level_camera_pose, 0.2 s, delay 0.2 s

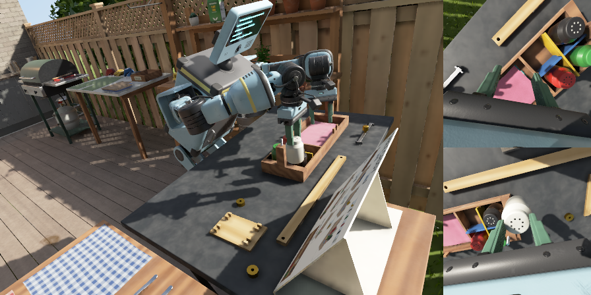R 167 434 813, 0 100 0, -62 0 -78, 42. L 316 474 1001, -4 96 -28, -100 -1 10, 55. Base. Camera 1425, -8 47 88, 99 17 0
R542609453500600500438500422042 L579619500496596472400499510055 B500500500

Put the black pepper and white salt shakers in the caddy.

R549608464500600500438500422037 L594620510502598480401499483052
